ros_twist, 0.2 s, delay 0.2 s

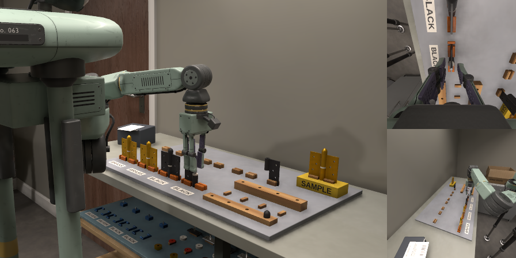R 561 -62 86, 0 0 -100, 99 -10 0, 27. Base. Camera -294 -798 425, 74 64 -21, 66 -75 2

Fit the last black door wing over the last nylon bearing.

twist: {linear: {x: 0.050, y: -0.040, z: 0.076}, angular: {x: 0.00, y: 0.00, z: 0.00}}
gripper: {position: 0.027}
cmd_vel: {linear: {x: 0.000, y: 0.000}, angular: {z: 0.00}}
